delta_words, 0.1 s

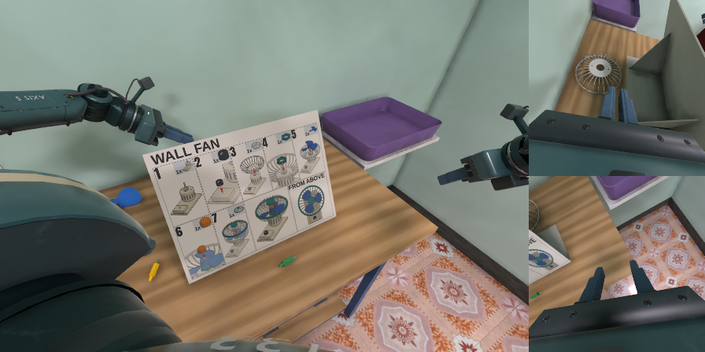R 417 351 395, -11 83 54, 98 0 20, 46. L -200 344 538, 74 61 29, 40 -5 -91, 8. Base. Head 34 41. Camera 546, 0 66 75, 100 0 0

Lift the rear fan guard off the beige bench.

R right 0 L left 2 down 51 away 15 tipaway 1 ccw 3 open 1 B500500500
